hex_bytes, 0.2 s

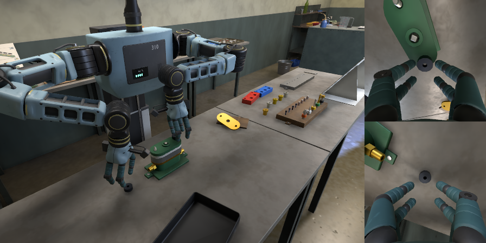R -202 492 527, -11 99 2, -20 0 -98, 39, tips 18 -28 131, 19 27 131, -19 26 131, -19 -27 131. L -15 435 688, 10 99 4, -35 0 94, 34, tips 18 25 131, 19 -25 131, -19 -25 131, -19 25 131. Base. Camera 554, -1 49 87, 100 2 0

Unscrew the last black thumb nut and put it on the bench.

800800800800800800A6D8008008008008008008008008008008008008107997F6895807D5EB0B800800800800800800800800800800800800800800800
